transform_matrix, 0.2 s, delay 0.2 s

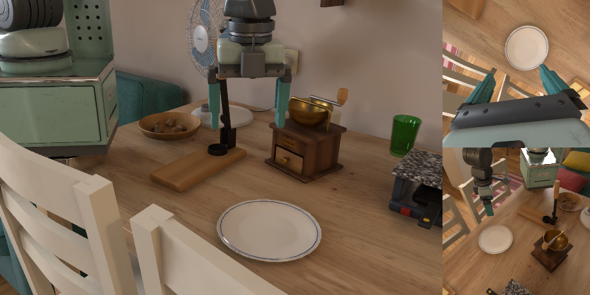R 351 406 977, -2 1 -100, 4 100 1, 94. Camera 923 305 1183, -91 9 -41, 10 100 1
matrix: -0.999 0.035 -0.020 0.351 0.035 0.999 0.008 0.406 0.020 0.008 -1.000 0.977; gripper: 0.094

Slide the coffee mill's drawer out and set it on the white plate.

matrix: -0.925 0.342 -0.166 0.307 0.322 0.937 0.137 0.420 0.203 0.073 -0.977 0.947; gripper: 0.070
